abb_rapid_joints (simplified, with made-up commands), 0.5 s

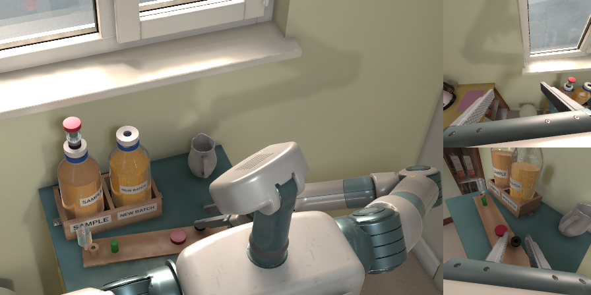R joints 46 48 -83 122 -162 43 46, 550 -83 65, 54 54 -65, 71 -71 -1, 46. L joints 29 100 19 125 87 -85 -137, 478 518 625, 79 15 -59, 15 -99 -5, 128. Torso joints 706. Base. Camera -583 375 1598, 64 -28 -72, -36 -93 5
T_ROB_R: MoveAbsJ [46.4,48.3,-83.1,122.4,-161.7,42.7,46.4], v10, fine, tool0;
T_ROB_R: g_MoveTo 45.7;
T_ROB_L: MoveAbsJ [28.5,100.2,18.6,125.5,86.7,-84.9,-137.4], v10, fine, tool0;
T_ROB_L: g_MoveTo 128.0;
Set_torso [706.1];
Set_base [0.0,0.0,0.0];

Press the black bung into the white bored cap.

T_ROB_R: MoveAbsJ [39.2,45.1,-76.8,117.7,-161.8,41.4,40.2], v80, fine, tool0;
T_ROB_L: MoveAbsJ [28.6,100.1,18.5,125.5,86.7,-85.0,-137.4], v10, fine, tool0;
Set_base [0.1,-0.1,0.0];
